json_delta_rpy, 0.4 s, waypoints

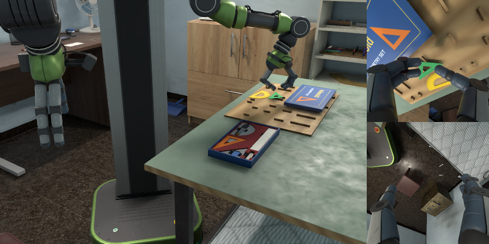R 657 -177 979, 0 0 -100, 100 0 0, 126, tips 0 -75 146, 12 74 147, -12 74 147. L 132 527 817, 2 12 -99, -1 -99 -12, 23, tips 0 21 130, 12 -20 131, -12 -20 131. Base. Camera 1288 -44 1247, -90 16 -41, 18 98 -1

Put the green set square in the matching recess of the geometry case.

{"right": {"position": {"x": -0.1, "y": 0.6, "z": 0.2}}, "left": {"position": {"x": -33.8, "y": 21.0, "z": -17.2}, "rotation": {"roll": -3.5, "pitch": 1.0, "yaw": 3.0}, "thumb": {"thumb_x": 0.0, "thumb_y": 0.1, "thumb_z": 0.1}, "index": {"index_x": 0.0, "index_y": 0.6, "index_z": -0.1}, "middle": {"middle_x": 0.0, "middle_y": 0.6, "middle_z": -0.1}}, "base": {"forward": 0.0, "left": 0.1, "turn_left": 0.0}}
